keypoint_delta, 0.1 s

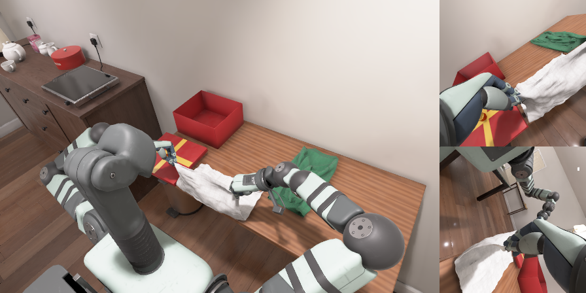R -23 719 551, -23 93 30, -96 -28 11, 0, tips 10 39 104, 18 41 105, 4 44 107, -10 38 103. L -251 717 716, 29 93 -24, -64 0 -77, 0, tips 13 -38 104, 18 -43 106, 4 -38 105, -10 -38 103. Base. Camera 863, -8 67 73, 99 11 0

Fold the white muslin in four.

R501500503505502498497500499t508532482i498481490m501486492r500501499 L501500501499500500499500501t504471483i497519490m501510494r500500500 B500500500
